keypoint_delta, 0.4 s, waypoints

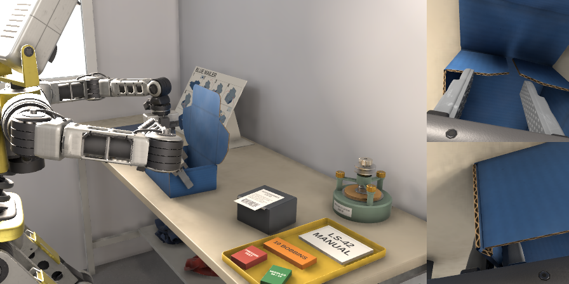R -82 573 1374, 47 86 22, -41 -1 91, 10. L -177 525 1577, 1 100 -1, 91 0 41, 57. Base. Camera 612, 0 31 95, 100 0 0

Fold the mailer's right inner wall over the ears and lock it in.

R511525506494504501498504493 L499515500505500503496500500 B500500500
